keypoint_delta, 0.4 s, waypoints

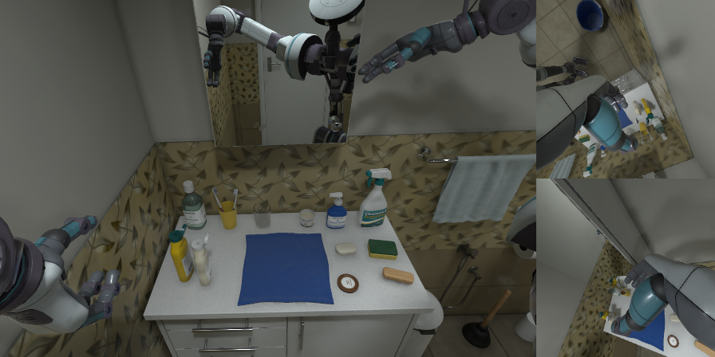R 253 172 699, -84 47 -27, -12 32 94, 91, tips 22 3 153, 30 114 155, 6 115 154. L -271 321 285, -8 32 94, -3 -95 32, 70, tips 21 -12 153, 30 -103 155, 6 -103 154. Camera 831, -2 56 83, 100 3 0

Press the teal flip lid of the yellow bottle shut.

R443572503525478477486471440t500507500i500493500m500492500 L541582496454485487525448530t500489500i500508500m500505500
